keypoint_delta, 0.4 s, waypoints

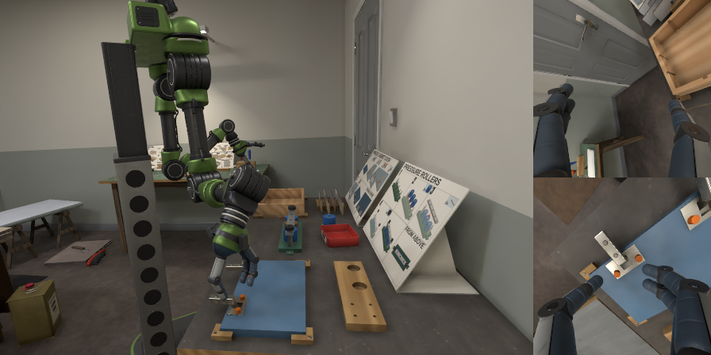R -91 368 598, 1 100 0, 64 -1 77, 54, tips 0 -35 145, 12 35 145, -12 36 145. L -59 198 1573, 76 51 40, -31 83 -47, 126, tips 0 75 145, 12 -74 147, -12 -74 147. Base. Camera 443, -1 20 98, 100 5 0

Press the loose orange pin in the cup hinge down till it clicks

R489440576500500457499500544t500481500i500518501m500517501 L500501500 B500500500
